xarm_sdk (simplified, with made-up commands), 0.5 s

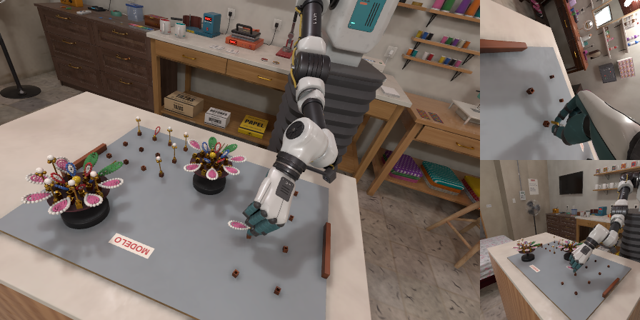R 681 -286 47, 2 -46 -89, 100 1 2, 0, tips 15 37 125, 16 54 126, 7 43 70, -10 41 62, -21 40 56. Base. Camera 1015 -361 475, -80 5 -60, -7 98 16
arm.set_servo_cartesian([680.9, -286.5, 47.1, 178.8, 27.3, 90.1])
arm.set_gripper_position(0)
arm.move_thumb(15.4, 36.6, 124.7)
arm.move_index(16.3, 54.3, 125.6)
arm.move_middle(6.7, 43.4, 70.3)
arm.move_ring(-9.6, 41.0, 62.2)
arm.move_little(-21.0, 40.0, 56.4)
base.move(0.0, 0.0, 0.0)

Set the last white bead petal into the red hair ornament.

arm.set_servo_cartesian([678.7, -286.2, 59.8, 179.1, 27.5, 90.0])
arm.move_thumb(15.6, 40.4, 123.6)
arm.move_index(16.4, 51.2, 125.1)
arm.move_middle(6.6, 43.4, 70.6)
arm.move_ring(-9.7, 41.1, 62.9)
arm.move_little(-20.6, 40.0, 56.4)
base.move(0.0, 0.1, 0.0)
